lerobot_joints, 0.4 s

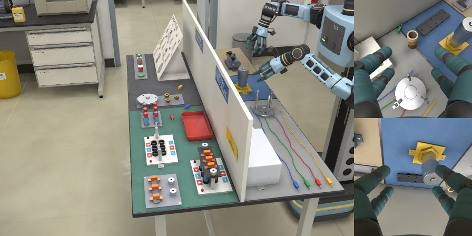R joints 80 64 -69 128 -102 89 142, 445 -199 199, 33 8 -94, -18 98 2, 62, tips 18 -40 130, 19 39 131, -19 39 131, -19 -39 131. L joints 38 49 -33 125 -123 68 -76, 520 112 204, 58 -50 -64, -65 -76 0, 59, tips 19 38 131, 19 -38 131, -19 -38 131, -19 38 131. Torso joints 722. Base. Camera 1157 1643 980, -12 -84 -53, -99 16 -2
{"right_j1.pos": 79.7, "right_j2.pos": 63.8, "right_j3.pos": -69.0, "right_j4.pos": 128.3, "right_j5.pos": -101.5, "right_j6.pos": 89.1, "right_j7.pos": 142.1, "right_grip.pos": 56, "right_thumb_x.pos": 18.4, "right_thumb_y.pos": -39.5, "right_thumb_z.pos": 130.4, "right_index_x.pos": 18.6, "right_index_y.pos": 38.8, "right_index_z.pos": 130.6, "right_middle_x.pos": -18.6, "right_middle_y.pos": 38.7, "right_middle_z.pos": 130.7, "right_ring_x.pos": -18.6, "right_ring_y.pos": -39.5, "right_ring_z.pos": 130.9, "left_j1.pos": 37.7, "left_j2.pos": 48.8, "left_j3.pos": -33.5, "left_j4.pos": 124.7, "left_j5.pos": -122.8, "left_j6.pos": 67.7, "left_j7.pos": -76.3, "left_grip.pos": 53, "left_thumb_x.pos": 18.6, "left_thumb_y.pos": 37.9, "left_thumb_z.pos": 131.3, "left_index_x.pos": 18.6, "left_index_y.pos": -37.6, "left_index_z.pos": 131.3, "left_middle_x.pos": -18.6, "left_middle_y.pos": -37.7, "left_middle_z.pos": 131.2, "left_ring_x.pos": -18.6, "left_ring_y.pos": 37.7, "left_ring_z.pos": 131.4, "t1.pos": 721.5, "forward.pos": 0.0, "left.pos": 0.0, "turn_left.pos": 0.0}

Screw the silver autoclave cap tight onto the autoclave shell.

{"right_j1.pos": 79.6, "right_j2.pos": 64.9, "right_j3.pos": -68.7, "right_j4.pos": 129.1, "right_j5.pos": -101.1, "right_j6.pos": 89.0, "right_j7.pos": 141.8, "right_grip.pos": 56, "right_thumb_x.pos": 18.4, "right_thumb_y.pos": -40.1, "right_thumb_z.pos": 130.4, "right_index_x.pos": 18.6, "right_index_y.pos": 39.5, "right_index_z.pos": 130.6, "right_middle_x.pos": -18.6, "right_middle_y.pos": 39.3, "right_middle_z.pos": 130.7, "right_ring_x.pos": -18.6, "right_ring_y.pos": -40.0, "right_ring_z.pos": 130.9, "left_j1.pos": 37.7, "left_j2.pos": 48.8, "left_j3.pos": -33.5, "left_j4.pos": 124.8, "left_j5.pos": -122.9, "left_j6.pos": 67.7, "left_j7.pos": -76.2, "left_grip.pos": 53, "left_thumb_x.pos": 18.6, "left_thumb_y.pos": 38.1, "left_thumb_z.pos": 131.3, "left_index_x.pos": 18.6, "left_index_y.pos": -37.9, "left_index_z.pos": 131.3, "left_middle_x.pos": -18.6, "left_middle_y.pos": -38.4, "left_middle_z.pos": 131.2, "left_ring_x.pos": -18.6, "left_ring_y.pos": 38.0, "left_ring_z.pos": 131.4, "t1.pos": 721.5, "forward.pos": -0.1, "left.pos": 0.1, "turn_left.pos": 0.0}
